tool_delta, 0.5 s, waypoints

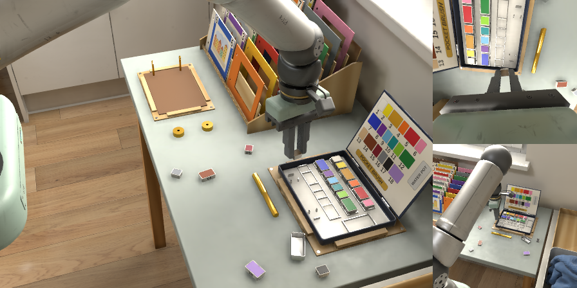R 153 670 726, 5 99 -11, -88 0 -47, 18. Base. Camera 726, 0 67 74, 100 0 0

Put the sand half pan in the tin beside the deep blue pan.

R513485517498501520498 B500500500
